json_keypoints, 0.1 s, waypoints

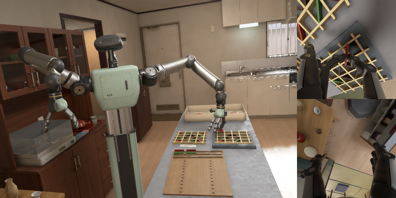R 444 -326 357, 0 0 -100, 0 100 0, 126, tips 0 -75 145, 23 74 147, 0 74 147, -23 74 147. L 157 698 75, 3 -10 -99, -32 94 -11, 0, tips 0 9 144, 23 -87 141, 0 -9 146, -23 -78 145. Base. Camera 1659 -128 687, -96 20 -20, 23 97 -11
{"right": {"points": [444.5, -325.8, 476.8, 444.3, -398.8, 356.8, 444.2, -252.7, 356.9], "thumb": [0.0, -75.3, 145.1], "index": [23.0, 73.6, 146.7], "middle": [0.0, 73.6, 146.7], "ring": [-23.0, 73.6, 146.7]}, "left": {"points": [153.0, 710.7, 194.2, 153.9, 707.7, 73.8, 160.3, 688.9, 76.0], "thumb": [0.0, 8.7, 143.9], "index": [23.0, -87.2, 141.2], "middle": [0.0, -8.6, 145.6], "ring": [-23.0, -77.9, 145.2]}, "base": [0.0, 0.0, 0.000]}

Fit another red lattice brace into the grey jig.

{"right": {"points": [444.7, -325.8, 476.8, 444.7, -398.7, 356.7, 444.6, -252.6, 356.8]}, "left": {"points": [144.0, 723.5, 186.1, 144.6, 719.9, 65.8, 150.5, 700.9, 68.0], "thumb": [0.0, -9.8, 134.0], "index": [23.0, -88.8, 140.5], "middle": [0.0, 20.1, 128.7], "ring": [-23.0, -77.7, 145.3]}, "base": [0.2, 0.1, -0.001]}
